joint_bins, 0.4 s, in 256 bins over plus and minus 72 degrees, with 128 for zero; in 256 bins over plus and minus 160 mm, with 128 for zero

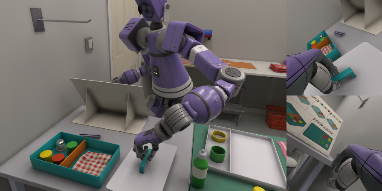R joints -24 12 27 105 -58 42 74, 280 -304 813, 61 22 -76, 72 26 65, 22, tips 15 28 124, 23 66 125, 6 66 125, -10 40 66. L joints 36 72 -27 86 107 -60 -65, 427 398 899, 0 1 -100, -54 84 1, 11, tips 15 -33 124, 23 -58 125, 7 -59 125, -10 -41 57. Torso joints 483. Base. Camera 783 827 1388, -56 -72 -40, -79 61 2

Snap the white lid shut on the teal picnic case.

128 128 128 128 128 128 128 60 128 128 128 128 128 128 128 128 128 128 128 128 134 133 129 141 119 132 159 0 129 127 128 128 128 128 128 128 128 128 127 127 128 128 128 128
